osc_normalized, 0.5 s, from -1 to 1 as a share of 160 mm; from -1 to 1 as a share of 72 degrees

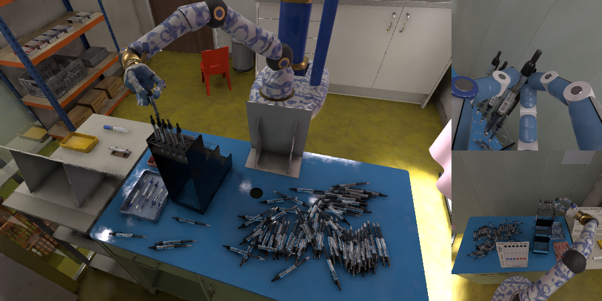R 648 -195 461, 65 76 2, 76 -65 0, 7, tips 0 -17 147, 7 6 147, -6 6 146. Base. Camera 1076 251 858, -60 -33 -73, -41 91 -7

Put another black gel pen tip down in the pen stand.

[0.207, -0.052, -0.055, -0.007, 0.001, 0.001, 0.99, 0.000, 0.000, 0.000, 0.000, 0.000, 0.000, 0.000, 0.000, 0.000, 0.000, 0.000, 0.000]
